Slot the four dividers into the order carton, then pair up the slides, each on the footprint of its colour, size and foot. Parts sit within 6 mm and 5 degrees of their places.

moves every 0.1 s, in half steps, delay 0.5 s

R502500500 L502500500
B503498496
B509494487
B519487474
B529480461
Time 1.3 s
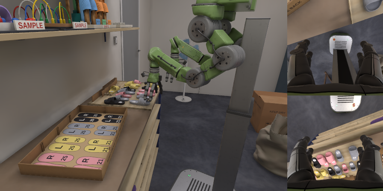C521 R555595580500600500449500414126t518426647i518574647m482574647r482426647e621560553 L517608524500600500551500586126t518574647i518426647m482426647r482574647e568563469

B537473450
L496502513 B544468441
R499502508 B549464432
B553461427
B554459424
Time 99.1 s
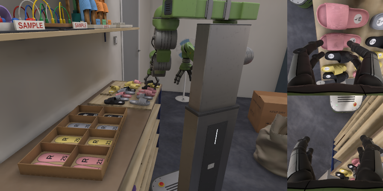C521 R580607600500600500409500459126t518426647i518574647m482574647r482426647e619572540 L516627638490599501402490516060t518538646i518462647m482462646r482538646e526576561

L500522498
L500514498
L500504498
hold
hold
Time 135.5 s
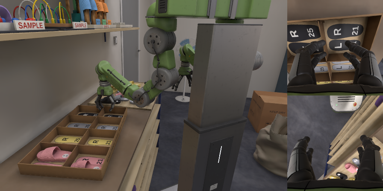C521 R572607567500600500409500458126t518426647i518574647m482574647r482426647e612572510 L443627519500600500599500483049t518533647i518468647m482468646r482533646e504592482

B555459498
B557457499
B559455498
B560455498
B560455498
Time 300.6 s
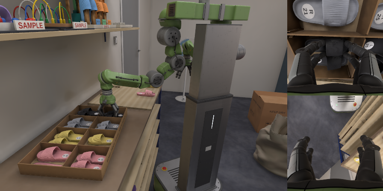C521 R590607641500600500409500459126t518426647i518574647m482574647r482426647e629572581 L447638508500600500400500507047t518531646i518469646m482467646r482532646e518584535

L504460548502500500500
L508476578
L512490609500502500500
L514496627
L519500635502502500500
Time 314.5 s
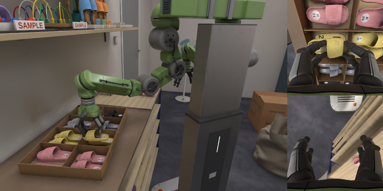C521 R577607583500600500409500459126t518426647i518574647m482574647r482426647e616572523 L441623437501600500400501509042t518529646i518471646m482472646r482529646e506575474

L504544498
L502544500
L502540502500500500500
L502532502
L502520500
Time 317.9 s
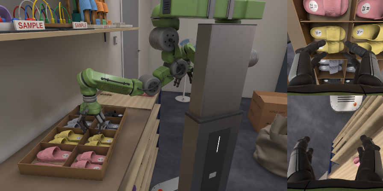C521 R577607583500600500409500459126t518426647i518574647m482574647r482426647e616572523 L440622448500600500400500510049t518532646i518468646m482468646r482533646e509576478

L509500630502502502500
L515500631
L519500631504502503500
L523500630
L528498627
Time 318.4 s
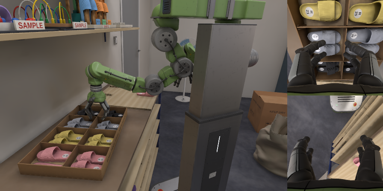C521 R577607583500600500409500459126t518426647i518574647m482574647r482426647e616572523 L439622479498600499401498511049t518532646i518468646m482468646r482533646e514578483

L532498627502500502500
L538500626502502502500
L542500626
L548500623
L552498620502500502500
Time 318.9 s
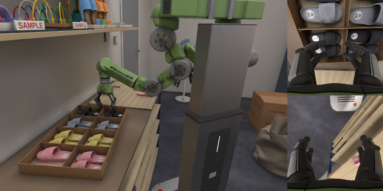C521 R577607583500600500409500459126t518426647i518574647m482574647r482426647e616572523 L444622516496600500401496512049t518532646i518468646m482468646r482533646e515581488

L557498618
L561498617502502502500
L565498615
L570498610504502501500
L574498607e506492560
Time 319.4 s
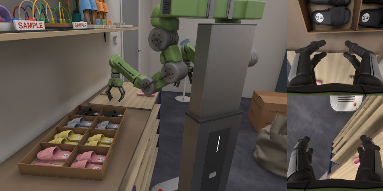C521 R577607583500600500409500459126t518426647i518574647m482574647r482426647e616572523 L456622548494600499401495513049t518532646i518468646m482468646r482533646e512583497

L578498607e508486562
L582498604502502502500
L585498600
L589498598
L591500593502500502500
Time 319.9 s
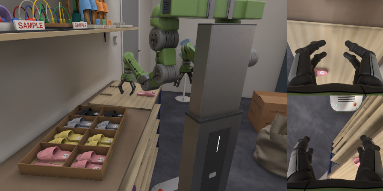C521 R577607583500600500409500459126t518426647i518574647m482574647r482426647e616572523 L471622575493600500401493514049t518532646i518468646m482468646r482533646e511582509

L590504587
L585508578502502502500
L571510564
L552512546
L534512528
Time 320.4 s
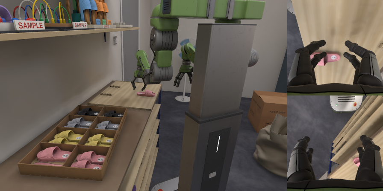C521 R577607583500600500409500459126t518426647i518574647m482574647r482426647e616572523 L496622604491600500402491515049t518532646i518468646m482468646r482533646e516577530

L518508514
L507504505
hold
L498500498502500500500
hold
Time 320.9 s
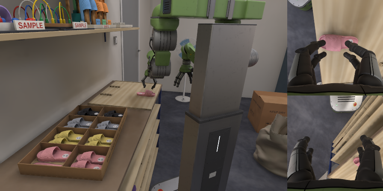C521 R577607583500600500409500459126t518426647i518574647m482574647r482426647e616572523 L512625619490599500402490516049t518532646i518468646m482468646r482533646e522573542

hold
hold
hold
L498498496
hold
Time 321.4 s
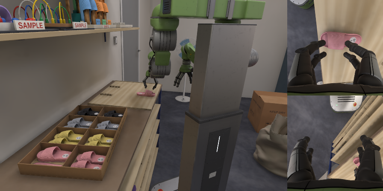C521 R577607583500600500409500459126t518426647i518574647m482574647r482426647e616572523 L513626620490600501402490516049t518532646i518468646m482468646r482533646e523573543

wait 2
L498504496t500506500i500494500m500494500r500506500
L495510495
L495520495500500502500r500505500
L496526497
L498530496
L498530496
L500522498
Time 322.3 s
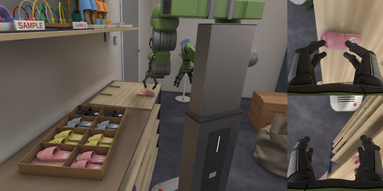C521 R577607583500600500409500459126t518426647i518574647m482574647r482426647e616572523 L513627620490600501402490516054t518535646i518465646m482465646r482535646e522574542

L500514498
hold
hold
hold
L500500498t500495500i500505500m500505500r500495500
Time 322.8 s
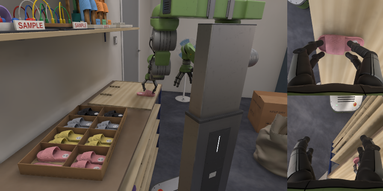C521 R577607583500600500409500459126t518426647i518574647m482574647r482426647e616572523 L512634619489599501402489516060t518538646i518462646m482462646r482538646e522576541

L500502498
Lr500495500
Lt500500501i500501500m500501500r500499500
Lt500497500i500505500m500504500r500496500
L500496498
L500488498t500495499i500506499m500505499r500495499
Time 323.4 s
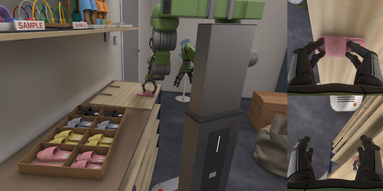C521 R577607583500600500409500459126t518426647i518574647m482574647r482426647e616572523 L512636619489599501402489516059t518538646i518463646m482462646r482538646e522577541

L500476498t500496499i500505499
L500460498
L500444498m500504500
L499438496
L497442490500496500500
L482456472500486500500
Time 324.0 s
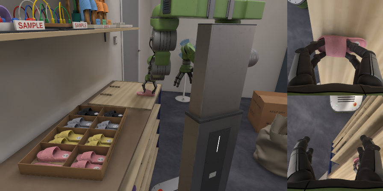C521 R577607583500600500409500459126t518426647i518574647m482574647r482426647e616572523 L512634619489599501402489516051t518534646i518467646m482467646r482533646e522576541

L465470450500474500500
L446486422498460500500
L431494402498448500500
L423500389498442500500
L421502385498440500500
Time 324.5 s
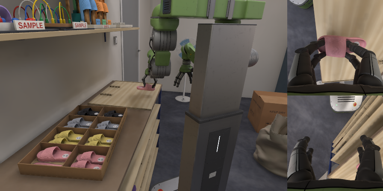C521 R577607583500600500409500459126t518426647i518574647m482574647r482426647e616572523 L510620617489599502401489511050t518533646i518467646m482467647r482532646e522573540

L423502383498438500500
L423500383498438500500
L423500385498438500500
L425502385496438501500
L425502383496438501500
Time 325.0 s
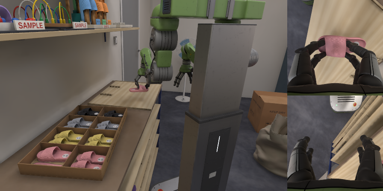C521 R577607583500600500409500459126t518426647i518574647m482574647r482426647e616572523 L493618593490599497406490468050t518533646i518467646m482467647r482532646e516579523

L425502383498440500500
L424500381498440500500
L426500380498440500500
L428500380498438500500
L428500380496438501500
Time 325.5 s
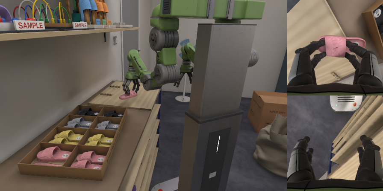C521 R577607583500600500409500459126t518426647i518574647m482574647r482426647e616572523 L473618563494599492437490423050t518533646i518467646m482468647r482532646e513581505

L430502380496440501500
L430502378498440500500
L430500378498440500500
L430500378498438502500
L432500378496438502500
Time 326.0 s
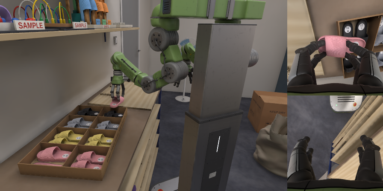C521 R577607583500600500409500459126t518426647i518574647m482574647r482426647e616572523 L454618533499600490486490402049t518533646i518468646m482468647r482532646e512580494

L434500375496440501500
L434498375498440500500
L434498375498438502500
L434500377498438502500
L436500375498440502500
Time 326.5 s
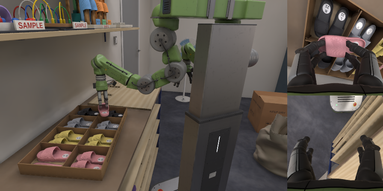C521 R577607583500600500409500459126t518426647i518574647m482574647r482426647e616572523 L436618502505599491539490409049t518533646i518468646m482468647r482532646e504579490

L438498375498440502500
L440498377498440502500
L443500384498444500500
L451504397498452500500
L464508420498462502500
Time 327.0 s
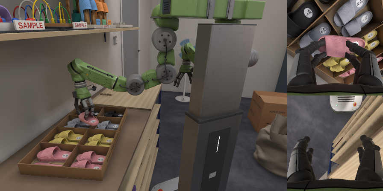C521 R577607583500600500409500459126t518426647i518574647m482574647r482426647e616572523 L418619471510599494581489442049t518533646i518468646m482468647r482532646e486578481

L474508441499472504500
L488506465498484502500
L496504484498492502500
L501502496
hold
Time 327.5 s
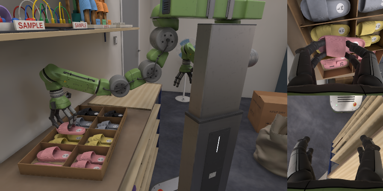C521 R577607583500600500409500459126t518426647i518574647m482574647r482426647e616572523 L404620444512599499598488484049t518533646i518468646m482468647r482532646e469575467

hold
Le502462502
hold
hold
L504498501
